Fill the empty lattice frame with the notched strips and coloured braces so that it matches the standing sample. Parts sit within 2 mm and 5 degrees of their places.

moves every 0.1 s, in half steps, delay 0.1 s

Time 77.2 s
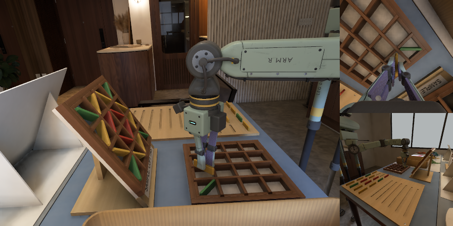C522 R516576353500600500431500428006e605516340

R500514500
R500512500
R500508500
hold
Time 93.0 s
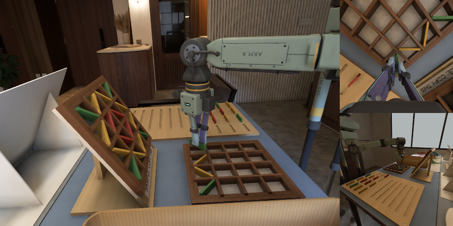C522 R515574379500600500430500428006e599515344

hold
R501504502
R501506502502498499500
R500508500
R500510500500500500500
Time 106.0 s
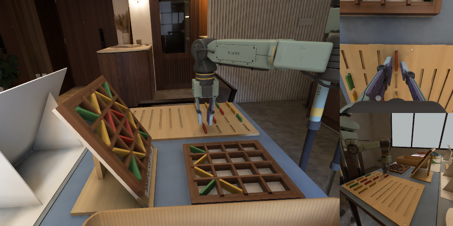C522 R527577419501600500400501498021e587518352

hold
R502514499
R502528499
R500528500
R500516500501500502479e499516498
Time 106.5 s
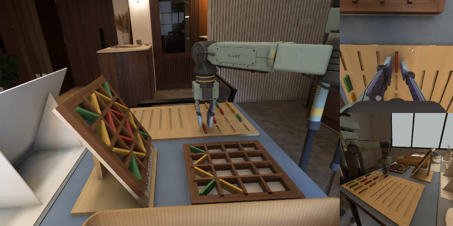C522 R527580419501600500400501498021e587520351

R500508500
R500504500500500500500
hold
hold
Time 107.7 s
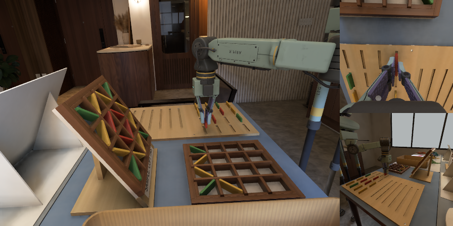C522 R527574418500600500400500494006e588517351

R501476418500474500500
R502490404500472500500
R503496397500472500500
R502500392499472498500
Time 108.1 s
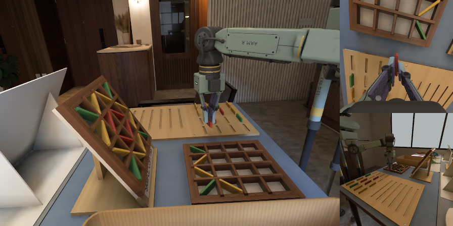C522 R527568401500600501403500474006e598515345

R503500394499472498500
R502500392500472500500
R501502395498474501500
R502504400498474501500
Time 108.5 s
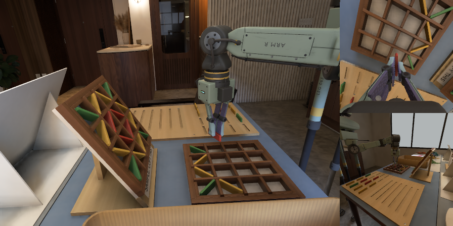C522 R528568378500600501411500455006e609515339

R503508406500472500500
R502512425500472500500
R500516444497474499500
R500518465497478499500
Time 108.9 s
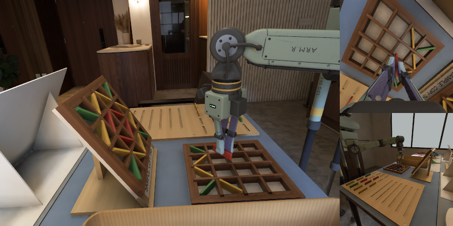C522 R529570359500600501422501438006e616516336

R501518481498482501500
R499514491
R499510498
R500508500500500500500
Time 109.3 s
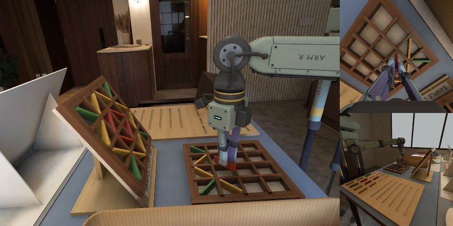C522 R529573353500600500430500428006e617518335

hold
R500502500
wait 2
R501502502
R501506502
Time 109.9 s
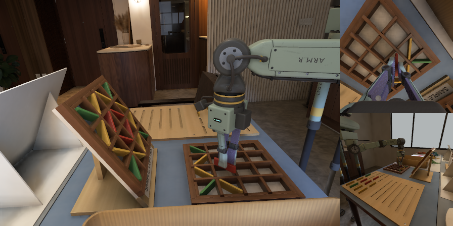C522 R529574353500600500430500428006e617518335

R500508500502498499500
R500510500
R500512500500500500500
R500514500
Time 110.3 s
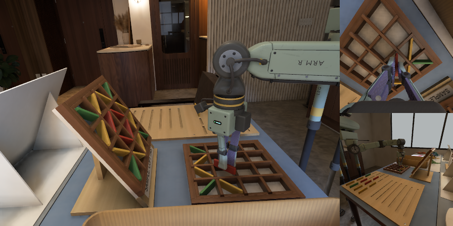C522 R529576353500600501431501428006e617519335

R500510500
R500508500
hold
hold
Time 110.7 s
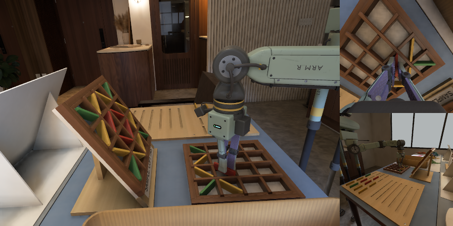C522 R529578353500600500431500428006e617520335

R500500500
hold
R500500500500500500515
hold
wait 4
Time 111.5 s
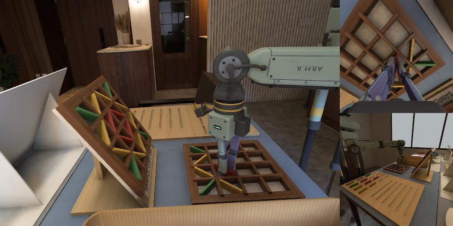C522 R529578353500600500431500428009e617520335

hold
hold
hold
hold
R500488500
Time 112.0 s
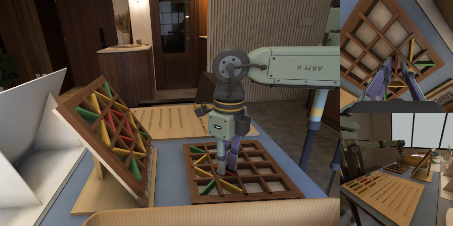C522 R529578353500600500431500428021e617520335

R499474503500502500500
R502468515500508500500
R505472532500516500500
R507480560500520500500
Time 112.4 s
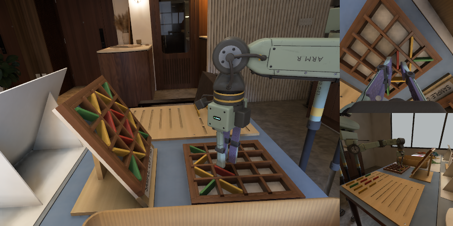C522 R529573356500600500428500431021e617518335

R510486582500522500500
R511492595500522500500e479500508
R513498599500522500500
R513500599502522499500
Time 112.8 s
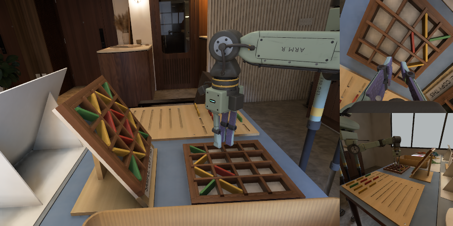C522 R532570376500600500416500445021e613516337

R514500600502522499500
R513500601502520499500
R514500603500520500500
R513500599500522500500
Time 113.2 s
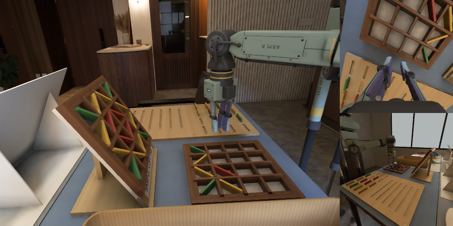C522 R535570398500600500409500459021e604515341

R513500599502522499500
R513500601502522499500
R513502601502522499500
R512504597500520500500
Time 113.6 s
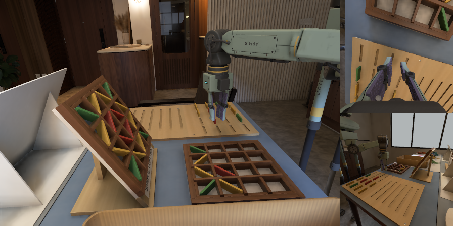C522 R537570417500600500404500473021e596514346

R510508589500520500500
R508512574502522499500
R507518556502522499500
R505522536501520502500
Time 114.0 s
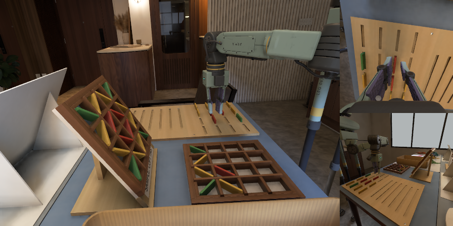C522 R539573435501600500401501488021e584513356

R503520521501516502500
R502514508
R500510500502502499500
hold
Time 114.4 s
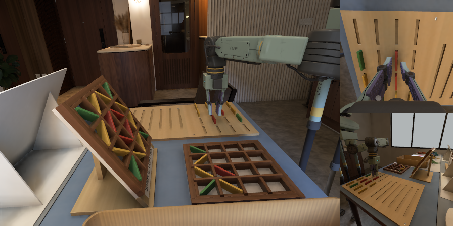C522 R540577439500600500400500498021e581516358

hold
hold
R501514502
R501526502
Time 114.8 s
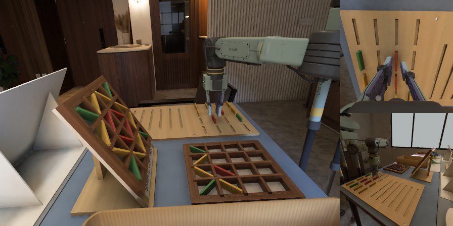C522 R540577439500600500400500498021e581516358

R500526500500502500500
R500516500498502501479
R502510499
hold
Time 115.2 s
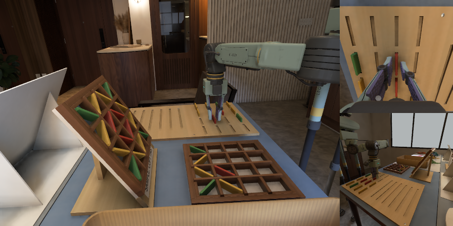C522 R540582439500600500400500499017e580518358

hold
R500500500
hold
hold
